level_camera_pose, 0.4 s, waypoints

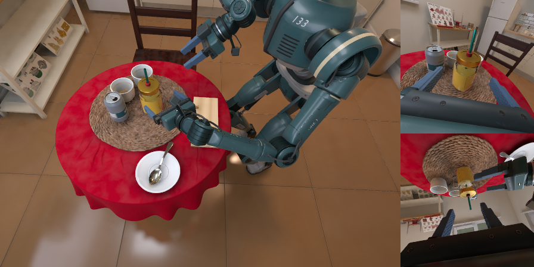R -19 459 569, -75 65 -14, 19 1 -98, 60. L -99 571 477, -60 27 75, 78 1 62, 108. Base. Camera 706, 5 85 53, 100 -5 0
R495615392425565486519501402060 L475643369440527575578501562108 B500500500

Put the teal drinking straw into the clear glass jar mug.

L477640367440527575578501562108
